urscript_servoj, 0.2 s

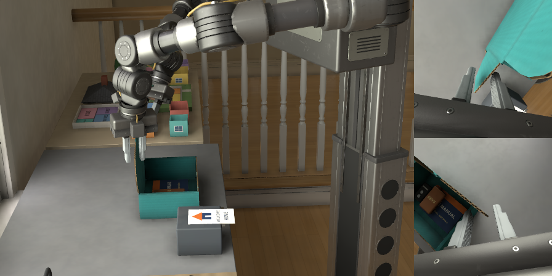R joints 37 72 -70 121 -29 -30 -97, 448 -355 176, 51 26 -82, 46 -89 1, 35. L joints 85 -12 -113 51 -63 14 -117, 576 -61 198, -1 -14 -99, -100 7 0, 27. Torso joints 888. Base. Camera 1052 1465 863, -38 -85 -36, -91 42 -3
servoj([0.6468, 1.2648, -1.2253, 2.1115, -0.5043, -0.5272, -1.6988]) # right
rq_move(175) # right
servoj([1.4909, -0.2082, -1.9648, 0.8934, -1.0946, 0.2372, -2.0434]) # left
rq_move(193) # left
set_torso([0.888])
set_base([0.000, 0.000, 0.0000])

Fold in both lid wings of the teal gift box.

servoj([0.6467, 1.2657, -1.2249, 2.1124, -0.5038, -0.5276, -1.6984]) # right
set_base([0.000, 0.000, -0.0005])
